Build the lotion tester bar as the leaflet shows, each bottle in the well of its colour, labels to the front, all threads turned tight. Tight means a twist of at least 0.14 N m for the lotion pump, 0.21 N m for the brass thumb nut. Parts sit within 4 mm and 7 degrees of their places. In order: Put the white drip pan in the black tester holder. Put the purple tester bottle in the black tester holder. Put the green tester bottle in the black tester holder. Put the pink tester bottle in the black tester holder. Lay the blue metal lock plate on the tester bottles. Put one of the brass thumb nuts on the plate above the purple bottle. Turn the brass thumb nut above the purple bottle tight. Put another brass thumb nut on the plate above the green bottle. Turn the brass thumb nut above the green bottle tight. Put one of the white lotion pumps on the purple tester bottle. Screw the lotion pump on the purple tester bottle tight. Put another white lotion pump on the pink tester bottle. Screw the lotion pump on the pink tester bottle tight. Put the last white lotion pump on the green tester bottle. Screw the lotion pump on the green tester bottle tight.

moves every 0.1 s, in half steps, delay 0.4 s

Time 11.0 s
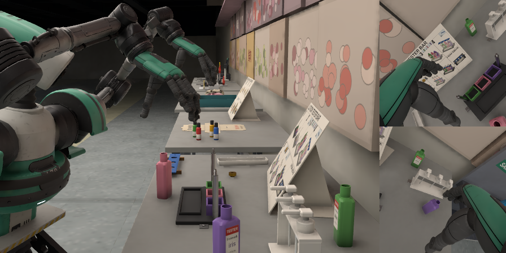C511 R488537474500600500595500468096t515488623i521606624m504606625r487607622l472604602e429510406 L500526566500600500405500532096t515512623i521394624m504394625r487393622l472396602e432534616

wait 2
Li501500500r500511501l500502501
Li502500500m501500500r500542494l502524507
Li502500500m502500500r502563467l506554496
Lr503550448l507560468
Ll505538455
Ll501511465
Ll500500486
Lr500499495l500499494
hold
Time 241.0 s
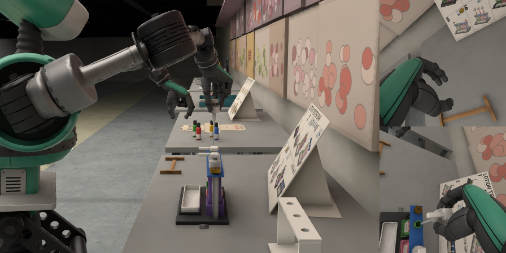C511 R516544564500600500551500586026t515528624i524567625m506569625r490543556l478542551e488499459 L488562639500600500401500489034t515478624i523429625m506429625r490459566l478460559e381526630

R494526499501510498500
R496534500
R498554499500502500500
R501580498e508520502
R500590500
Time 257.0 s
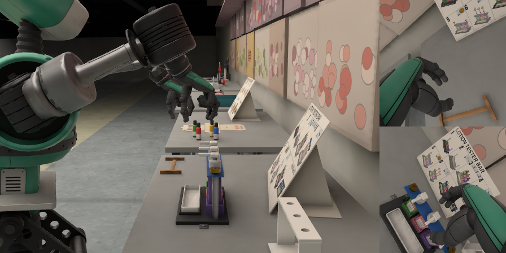C511 R505550547500600500589500545060t515510624i523584625m506584625r490540566l479539559e488497450 L488562639500600500401500489034t515478624i523429625m506429625r490459566l478460559e381525630

done
